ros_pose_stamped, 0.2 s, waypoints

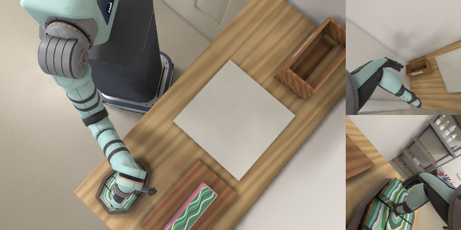R 211 -609 71, -1 -1 -100, -46 -89 1, 48, tips 13 9 104, 18 70 105, 3 69 105. L 478 14 499, 0 0 -100, -100 0 0, 81, tips 13 10 103, 18 -89 104, 3 -90 105. Base. Camera 356 -422 1041, -4 14 -99, 98 21 -1
right_pose: {position: {x: 0.2110, y: -0.6093, z: 0.0707}, orientation: {x: 0.972, y: -0.236, z: -0.003, w: 0.003}}
right_gripper: {position: 0.0482}
right_thumb: {thumb_x: 0.0127, thumb_y: 0.0088, thumb_z: 0.1043}
right_index: {index_x: 0.0178, index_y: 0.0701, index_z: 0.1050}
right_middle: {middle_x: 0.0035, middle_y: 0.0691, middle_z: 0.1053}
left_pose: {position: {x: 0.4780, y: 0.0143, z: 0.4988}, orientation: {x: 0.708, y: -0.707, z: -0.002, w: 0.001}}
left_gripper: {position: 0.0806}
left_thumb: {thumb_x: 0.0127, thumb_y: 0.0103, thumb_z: 0.1033}
left_index: {index_x: 0.0178, index_y: -0.0891, index_z: 0.1043}
left_middle: {middle_x: 0.0035, middle_y: -0.0896, middle_z: 0.1052}
base: {forward: 0.0000, left: 0.0000, turn_left: 0.000}

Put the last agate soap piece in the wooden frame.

right_pose: {position: {x: 0.2110, y: -0.6098, z: 0.0607}, orientation: {x: 0.972, y: -0.236, z: -0.002, w: 0.003}}
right_gripper: {position: 0.0332}
right_thumb: {thumb_x: 0.0135, thumb_y: 0.0230, thumb_z: 0.1025}
right_index: {index_x: 0.0177, index_y: 0.0619, index_z: 0.1043}
right_middle: {middle_x: 0.0035, middle_y: 0.0630, middle_z: 0.1040}
left_pose: {position: {x: 0.4780, y: 0.0147, z: 0.4988}, orientation: {x: 0.708, y: -0.707, z: -0.002, w: 0.001}}
base: {forward: 0.0000, left: 0.0001, turn_left: 0.000}
